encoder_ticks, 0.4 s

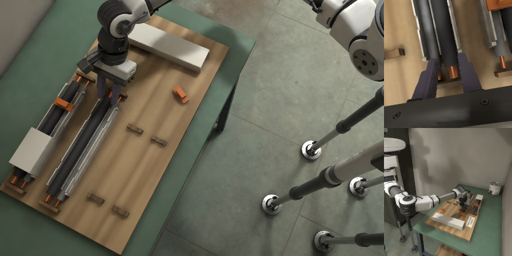R joints 16 86 -91 89 -79 62 -31, 710 383 57, -10 50 -86, 98 19 0, 29. Torso joints 651. Base. Camera 314 538 961, 18 -23 -96, -79 -62 0
2229,3025,1018,3063,1155,2757,1691,29,651,0,0,2048

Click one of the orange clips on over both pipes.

2362,3060,1003,3301,1056,2705,1942,45,652,0,0,2048
